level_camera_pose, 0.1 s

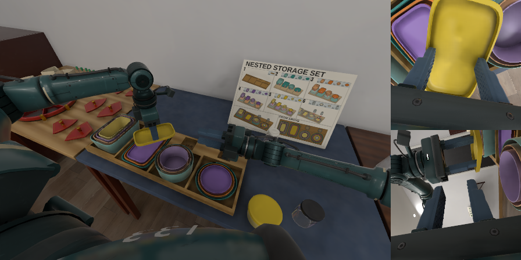R 21 352 348, -94 1 33, 1 100 0, 31. L -151 395 411, 0 100 0, 39 0 -92, 54. Base. Head 24 43. Camera 518, 0 68 73, 100 0 0
R505588337406501533501600500031 L462599353500600500539500408054 B500500500 E500500

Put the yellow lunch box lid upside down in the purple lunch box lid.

L456606356501600500570500429064
